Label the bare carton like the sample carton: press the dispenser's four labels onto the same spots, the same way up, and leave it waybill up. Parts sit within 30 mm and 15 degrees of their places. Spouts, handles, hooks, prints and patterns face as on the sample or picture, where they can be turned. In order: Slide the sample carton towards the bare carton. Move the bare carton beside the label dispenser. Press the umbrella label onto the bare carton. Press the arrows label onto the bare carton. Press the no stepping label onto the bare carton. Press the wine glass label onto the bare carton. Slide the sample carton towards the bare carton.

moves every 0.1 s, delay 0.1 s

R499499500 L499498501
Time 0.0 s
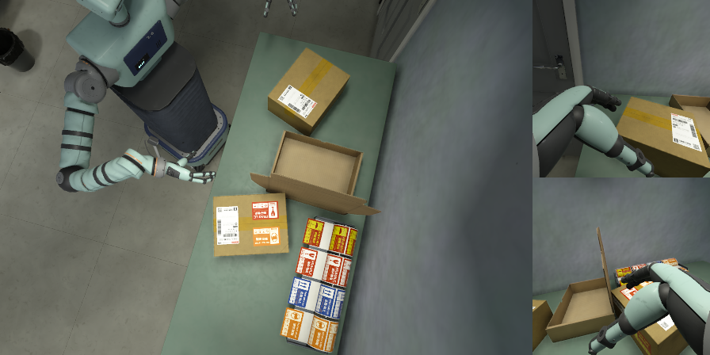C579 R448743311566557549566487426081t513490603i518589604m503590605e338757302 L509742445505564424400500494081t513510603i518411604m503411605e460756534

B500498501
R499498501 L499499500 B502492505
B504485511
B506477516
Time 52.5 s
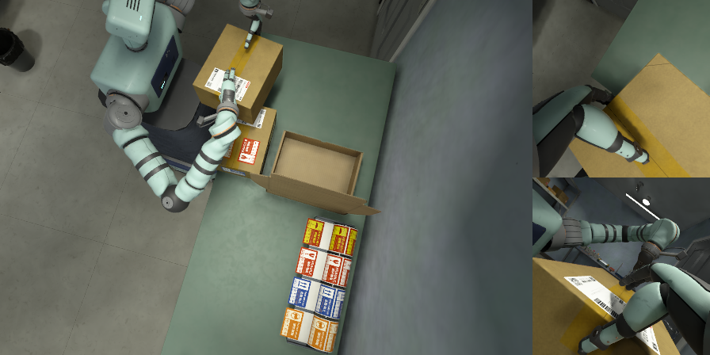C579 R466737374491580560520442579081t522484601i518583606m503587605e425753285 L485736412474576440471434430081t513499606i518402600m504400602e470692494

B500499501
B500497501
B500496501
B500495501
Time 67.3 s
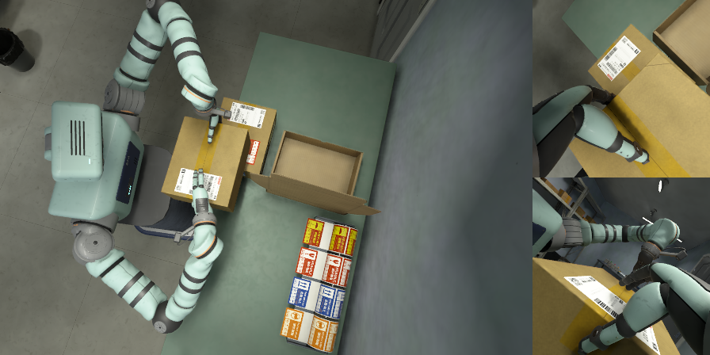C579 R447737291479580557503443582081t522484601i518583606m503587605e424753196 L457736333487575436486434426081t513499606i518402600m504400602e426692410

B499489503
B500488504
B500487504
B500486504
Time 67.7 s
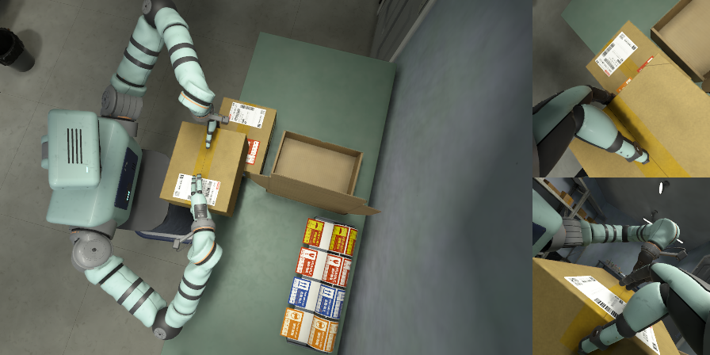C579 R446736287478580556502443582081t522484601i518583606m503587605e425753192 L456736329488575435487434426081t513499606i518402600m504400602e424692405

B500485504
B500485504
B500485505
B500484505
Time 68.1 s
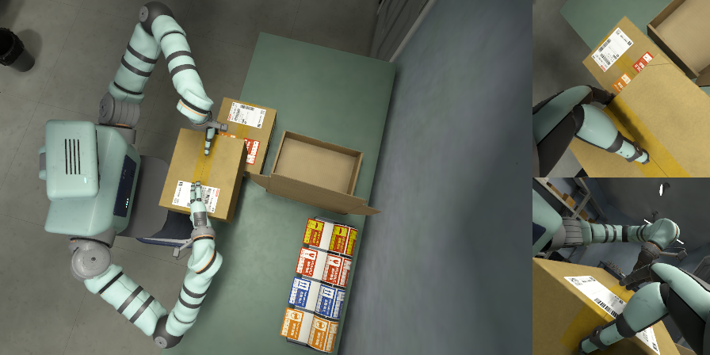C579 R446737281477580556501442582081t522484601i518583606m503587605e425753186 L455736323489576435488434426081t513499606i518402600m504400602e422692400

B500483505
B500483505
B500483505
B500483504
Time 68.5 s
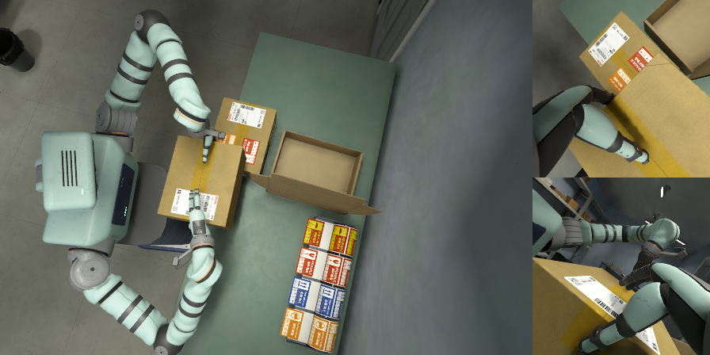C579 R445737275477580556500443582081t522484601i518583606m503587605e426753180 L453736317490575435489434425081t513499606i518402600m504400602e420692393

B500483505
B500483505
B500483505
B500483505
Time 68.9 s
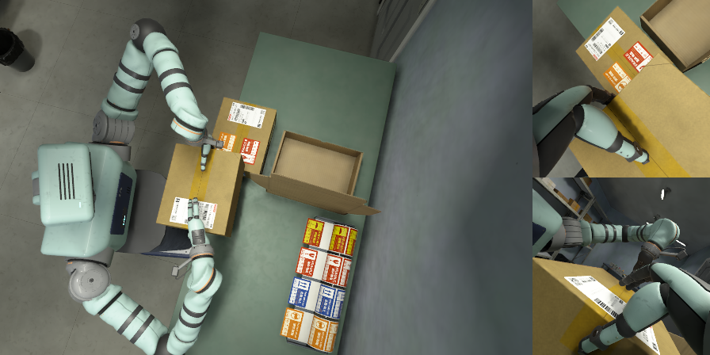C579 R445737269476580556499443582081t522484601i518583606m503587605e427753173 L452736311491575435490434425081t513499606i518402600m504400602e417692387

B500484505
B500484505
B500484504
B500484504
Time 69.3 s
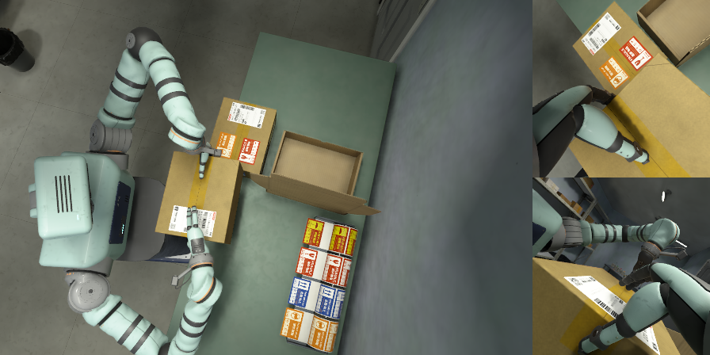C579 R444737263475580555497443582081t522484601i518583606m503587605e428753167 L451736305492576435491434425081t513499606i518402600m504400602e415692380

B500485504
B500485505
B500485504
B500486504
